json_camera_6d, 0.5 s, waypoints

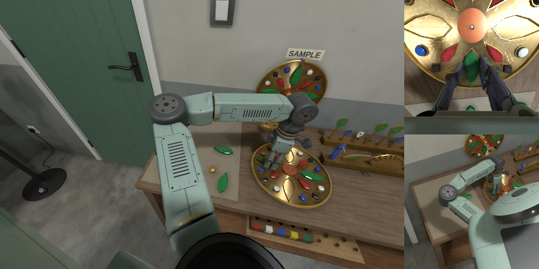R 273 101 600, 0 71 70, -37 65 -66, 34. Base. Camera 1307, 0 -72 -70
{"arm": {"position": [0.273, 0.101, 0.600], "rotation": [0.929, 0.261, -0.263, -0.371, 0.649, -0.664], "gripper": 0.034}, "base": [0.000, 0.000, 0.000]}

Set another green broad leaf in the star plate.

{"arm": {"position": [0.273, 0.106, 0.604], "rotation": [0.926, 0.263, -0.270, -0.377, 0.651, -0.659], "gripper": 0.027}, "base": [0.000, 0.000, 0.000]}
